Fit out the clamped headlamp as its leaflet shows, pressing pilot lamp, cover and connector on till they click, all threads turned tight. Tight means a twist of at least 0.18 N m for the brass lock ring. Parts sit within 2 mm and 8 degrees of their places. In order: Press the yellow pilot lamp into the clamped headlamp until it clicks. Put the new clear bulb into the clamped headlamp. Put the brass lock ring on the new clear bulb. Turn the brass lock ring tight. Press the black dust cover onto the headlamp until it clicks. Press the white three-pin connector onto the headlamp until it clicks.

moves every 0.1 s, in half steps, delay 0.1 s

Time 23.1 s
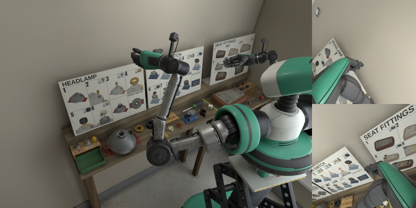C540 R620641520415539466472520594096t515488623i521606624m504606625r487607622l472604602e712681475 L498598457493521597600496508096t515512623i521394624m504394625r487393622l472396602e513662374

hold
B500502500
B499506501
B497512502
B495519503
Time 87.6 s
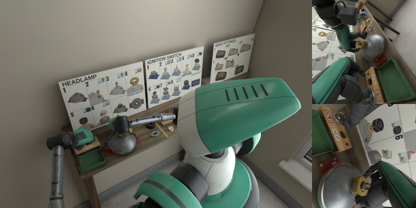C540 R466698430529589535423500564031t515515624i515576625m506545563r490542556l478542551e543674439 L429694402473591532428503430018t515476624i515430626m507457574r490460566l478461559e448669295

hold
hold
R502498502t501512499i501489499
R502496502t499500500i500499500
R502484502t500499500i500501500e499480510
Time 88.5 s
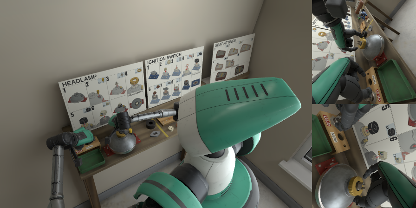C540 R466692430523592532417501556035t515512625i515580625m506545563r490542556l478542551e546669444 L429694402473591532428503430018t515476624i515430626m507457574r490460566l478461559e448669295

R508466503475460514500m500500506r501497505l500498504
R506468501477462514500m500500506r500499506l501498505
R504474502481470512500m500499505r500500504l501499503
R502484500489482507500m500499505r500501503l500501503
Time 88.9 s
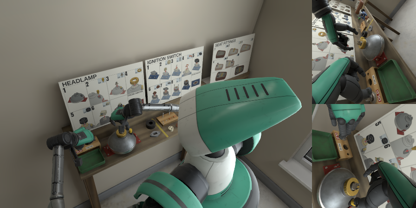C540 R467687430507597522406499534040t515509625i515584625m506544571r490540563l478540556e556671449 L430694402473591532428503430018t515476624i515430626m507457574r490460566l478461559e448669295

Rr500500502l500500502
Rr500500502
Rr500500502
Rl501500501
Rr500500501l501500501
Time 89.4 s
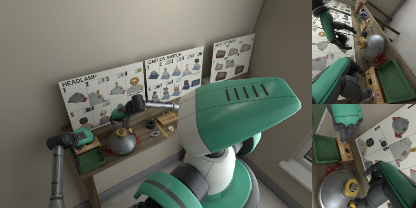C540 R467686430505598520405499531040t515509625i515584625m506543574r490541566l479540559e558671450 L429694402473591532428503430018t515476624i515430626m507457574r490460566l478461559e448669295

hold
R500502500
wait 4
Rt500498500i501504500m500500504
Rt500492501i503511501m499505523
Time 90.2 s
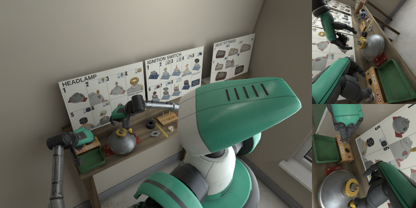C540 R467686430505598520405499531040t515509625i515584625m506543574r490541566l479540559e558671450 L429694402473591532428503430018t515476624i515430626m507457574r490460566l478461559e448669295

Rt500484500i506517500m499528544
Rt500482499i506517499m500552545
Rt500487498i506511498m501556528
Rm501539508
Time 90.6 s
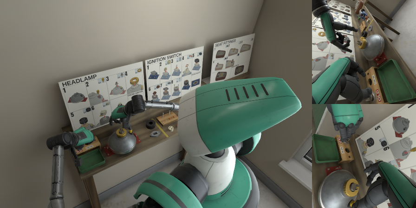C540 R467686430505598520405499531085t515491624i521603625m505578623r490541566l479540559e558671450 L429694402473591532428503430018t515476624i515430626m507457574r490460566l478461559e448669295

Rm501518500
hold
R500500500500498500500t500503501i500497501m500497500
R502500502498486498500t500509501i500491501m500490500
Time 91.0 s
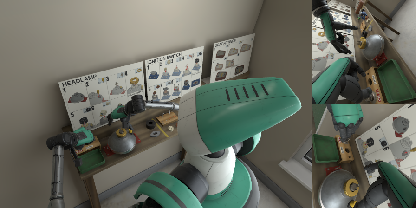C540 R467686430505598520405499531096t515488623i524606624m506606626r490541566l479540559e558671450 L429694402473591532428503430018t515476624i515430626m507457574r490460566l478461559e448669295

R502502502494472499500t500514501i500489501m500489500
R502504502490456499500t500513501i500488500m500489500
R502508502486444497500t500511500i500489500m500488500
R502508504486436497500t500502500i500494500m500493500
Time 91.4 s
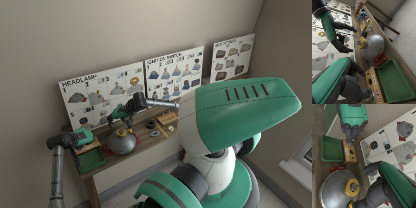C540 R467687430503598517401501514078t515501625i524594626m506595626r490541566l479540559e561672451 L429694402473591532428503430018t515476624i515430626m507457574r490460566l478461559e448669295

R502508504484432497500t501506500i500498500m500498500r500500499
R500506504484432497500t500501500i500499500m500498500r500499500
R500508502484432497500t500504500i500496500m500496500
R500512502486432499500t500503500
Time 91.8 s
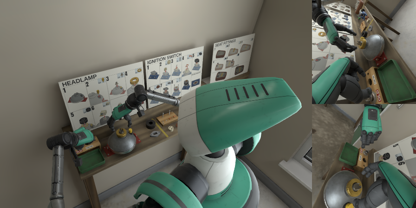C540 R467689431500600507407502463065t515507625i524588626m506587626r490540566l479540559e564672452 L430694402473591532428503430018t515476624i515430626m507457574r490460566l478461559e448669295

R500518502490432499500t500502500i500499500m500499500
R500522502494438499500t500511499i499496500m500495499r500501498l500500499
R500522500498446500500t500500499i500499500m500499500r500501500l500499500
R500520500500462500500t500508499i500495499m500495499r500501499l500500499
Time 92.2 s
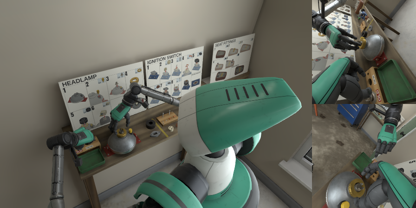C540 R467692431499600500433499426054t515514624i523583626m506582625r490540565l479540559e559672450 L429694402473591532428503430018t515476624i515430626m507457574r490460566l478461559e448669295

R500520500500476500500t500496500i500501500m500502500r500500501l500500501
R502520498500488500500i500501500
R502520500
R500514500
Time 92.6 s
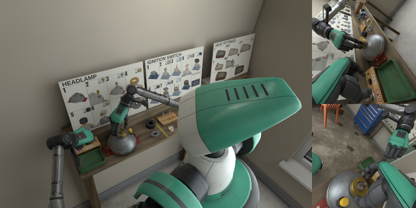C540 R467697430499600500445499416056t515512624i524583625m506583625r490540566l478539560e557673449 L429694402473591532428503430018t515476624i515430626m507457574r490460566l478461559e448669295

R500508502
hold
hold
hold
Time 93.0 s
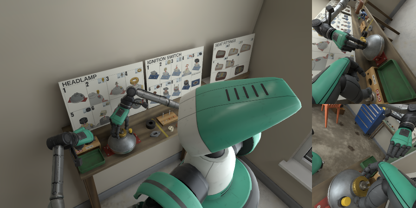C540 R467698431499600500445500416057t515511624i524583625m506583625r490540566l478539560e558673449 L429694402473591532428503430018t515476624i515430626m507457574r490460566l478461559e448669295

R500500500
R500500500500502500500t500503500i500497500m500497500
R500500500500506500500t500505500i500495500m500495500
R500498500500510500500t500505500
R500498498500514500500t500505500i500495500m500495500
R502500498500520500500t500499500i500499500m500500501
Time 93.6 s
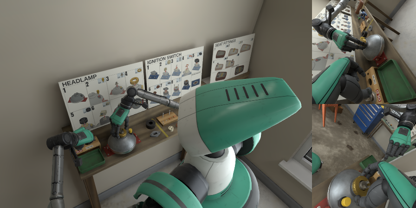C540 R467698431499600500441500419050t515515624i524579625m506580625r490540566l478539560e559674449 L429694402473591532428503430018t515476624i515430626m507457574r490460566l478461559e448669295

R502500500500534500500t501504500i500498500m500498500r500500499l501500499e525504510
R502500500500550500500t501510499i500496499m500496499r500500497l500500497
R500500500500578500500t501514498i499495499m500494498l501500497
R500500500500600500500i499494499r500500497
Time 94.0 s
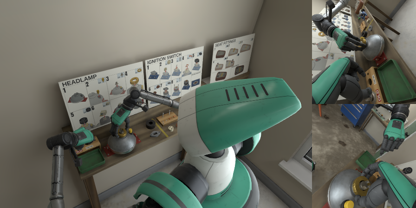C540 R467698431499600500421500438048t515516624i524578625m506579625r490540564l479539558e565675451 L429694402473591532428503430018t515476624i515430626m507457574r490460566l478461559e448669295

R500500500500614500500t501513498i499493499m500493498r500500497l501501498
R500500500500616500500l501500498
R500500500500618500500m500492499r500500497l500500498
R500500500500618500500r500500497l500500498
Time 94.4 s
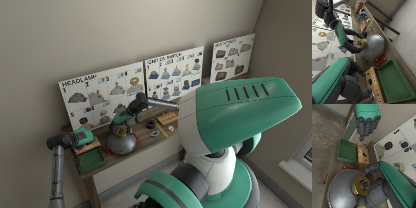C540 R467699430500600500401500511047t515517624i524578625m506579625r490540561l479540555e568678450 L429694402473591532428503430018t515476624i515430626m507457574r490460566l478461559e448669295

R500498500500618500500
R500498500502616500500r500501497l500501498
R500498500502600500500
R500498500502580500500e439500463
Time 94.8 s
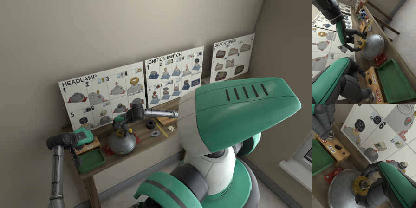C540 R467699430499600500439499579047t515517624i524578625m506578625r490541558l479541553e555681442 L429694402473591532428503430018t515476624i515430626m507457574r490460566l478461559e448669295

R500498498500568498500r499501499l500501498e446446500
R502498500500552498500e460412527
R502498504500530498500
Rr500502499
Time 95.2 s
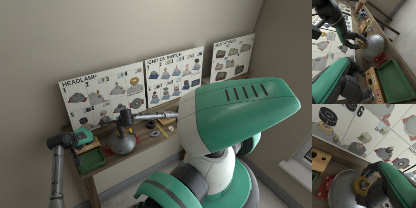C540 R467699430499600500477499597047t515516624i524577625m506578626r490542557l478542551e547670444 L429694402473591532428503430018t515476624i515430626m507457574r490460566l478461559e448669295

hold
hold
R502498500500492500500t500510499i499495500m500495499e505494508
R502496500500486500500t500503500i500498500m500498500e511492513
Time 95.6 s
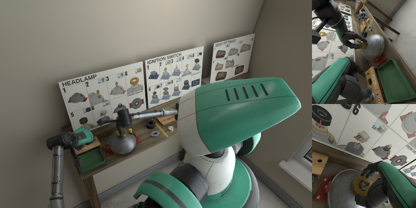C540 R467699430499600500478500597047t516516624i524577625m506578626r490543556l478542551e547670444 L429694402473591532428503430018t515476624i515430626m507457574r490460566l478461559e448669295

R502486500500474500500t500499500i500501500m500501500r500499500
R502476500500460500500t499499500i500501500m500501500
R502478500500430500500t499499500i500502500m500502500
R502492500500404500500t499497500i500503500m500503500r500500501l500500501
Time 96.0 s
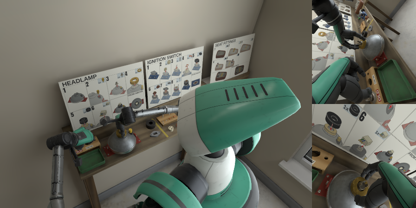C540 R467695430499600500451499587049t516515624i524578625m506579626r490542556l478542551e553668449 L429694402473591532428503430018t515476624i515430626m507457574r490460566l478461559e448669295

R502500502500388500500t500496500i500504500m500504500r500499502l500499503e586488545
R502500500498386500500r500498506
R502498500498384500500t500498500r500499504l501498506
R500500500498384500500l500499504
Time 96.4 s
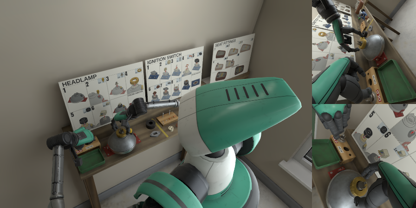C540 R467695430501600501404500527057t515511624i524582625m506583626r490541561l478540554e568666456 L430694402473591532428503430018t515476624i515430626m507457574r490460566l478461559e448669295

R500500502498384502500r500500502l500500503
R500500502498386502500l500500502
R500500500498386502500r500500502
R498500500498390500500r500500502
